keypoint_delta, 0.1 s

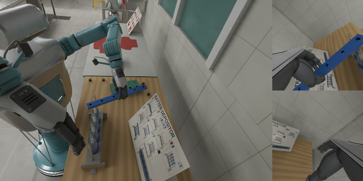R -141 314 168, 0 100 0, 91 0 -41, 96, tips 15 -12 123, 21 106 124, 4 106 125. L -27 520 508, 0 100 0, -54 0 84, 22, tips 15 -29 124, 24 -66 125, 6 -66 125. Base. Camera 856, 8 69 72, 99 -11 0

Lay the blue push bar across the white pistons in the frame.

R500500500 L478498474505500483495500515t503474490i498514496m500513495 B500500500
